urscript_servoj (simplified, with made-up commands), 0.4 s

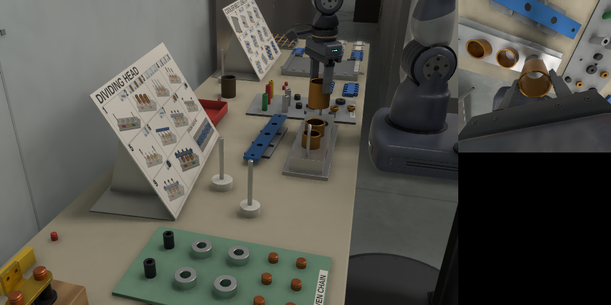R joints -15 6 117 0 58 -20, 323 68 159, -1 -1 -100, 57 -82 0, 58. Torso joints 548. Base. Camera 229 1251 551, 25 -85 -46, -96 -28 -1
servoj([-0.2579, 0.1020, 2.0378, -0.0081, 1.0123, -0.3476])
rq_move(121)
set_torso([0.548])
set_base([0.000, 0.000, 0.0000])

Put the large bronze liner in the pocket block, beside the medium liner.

servoj([-0.2615, 0.1780, 2.0925, -0.0108, 0.8810, -0.4223])
rq_move(145)
